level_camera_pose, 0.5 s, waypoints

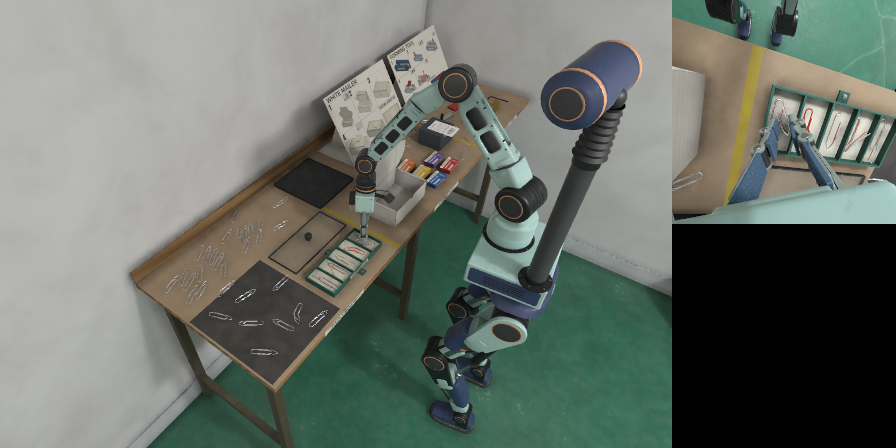R 71 1145 1114, -2 98 -17, -12 -17 -98, 20. Base. Camera 1186, -1 70 72, 100 2 0
R518786528498598483488483402020 B500500500

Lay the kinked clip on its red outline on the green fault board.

R514776521502599483466485407020
